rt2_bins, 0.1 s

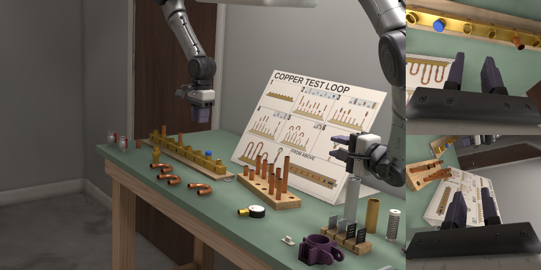R 104 -245 233, 0 100 -1, 0 1 100, 27. L 112 374 168, 0 0 -100, 0 100 0, 30. Base. Camera -902 -1077 586, 56 79 -26, 82 -57 5

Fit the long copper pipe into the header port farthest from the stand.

0 128 128 128 128 128 128 183 129 108 129 128 128 128 174 128 128 128
